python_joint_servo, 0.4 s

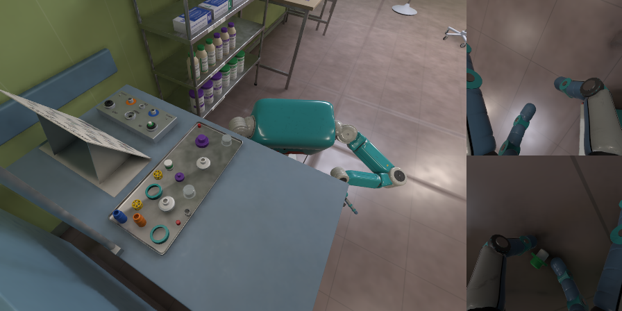R joints 37 0 12 45 -4 -53 109, 417 -251 13, 1 1 -100, -30 -95 -1, 28, tips 0 -21 123, 96 0 108, 0 21 123, -92 0 112. L joints 71 64 -52 144 -124 115 37, 419 272 474, 27 28 -92, 66 -75 -3, 36, tips 0 25 124, 96 0 108, 0 -24 123, -96 0 108. Torso joints 18. Base. Camera 928 -322 1578, -59 1 -81, -2 100 3
right.servo_j([0.650, -0.003, 0.202, 0.783, -0.064, -0.919, 1.903])
right.gripper.move(0.028)
right.move_thumb(0.000, -0.021, 0.123)
right.move_index(0.096, 0.000, 0.108)
right.move_middle(0.000, 0.021, 0.123)
right.move_ring(-0.092, 0.000, 0.112)
left.servo_j([1.242, 1.119, -0.913, 2.515, -2.164, 2.006, 0.650])
left.gripper.move(0.036)
left.move_thumb(0.000, 0.025, 0.124)
left.move_index(0.096, 0.000, 0.108)
left.move_middle(0.000, -0.024, 0.123)
left.move_ring(-0.096, 0.000, 0.108)
torso.move(0.018)
base.move(0.000, 0.000, 0.000)

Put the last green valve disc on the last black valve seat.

right.servo_j([0.648, -0.004, 0.201, 0.783, -0.066, -0.917, 1.904])
right.gripper.move(0.020)
right.move_thumb(0.000, -0.017, 0.123)
right.move_index(0.097, 0.000, 0.109)
right.move_middle(0.000, 0.017, 0.123)
right.move_ring(-0.096, 0.000, 0.108)
left.move_index(0.096, 0.000, 0.109)
left.move_middle(0.000, -0.025, 0.123)
